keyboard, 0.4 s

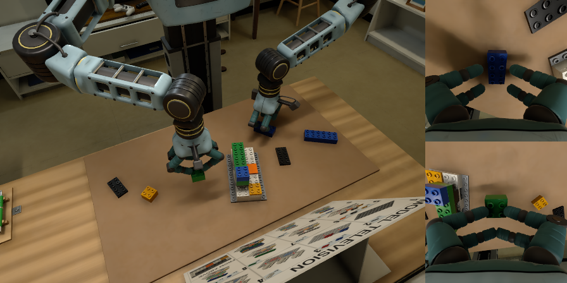R -68 560 405, 0 100 -1, -97 0 -23, 20, tips 19 -18 109, 19 18 109, -19 6 104, -19 -6 104. L 133 647 626, 0 100 0, -50 0 -87, 36, tips 19 26 111, 19 -26 110, -19 -26 110, -19 26 110. Base. Camera 682, -4 75 66, 100 5 0

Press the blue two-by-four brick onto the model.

R> d80 r7 w38 e7 x15 thumb 0 1 -1 middle 0 -2 0 ring 0 2 0
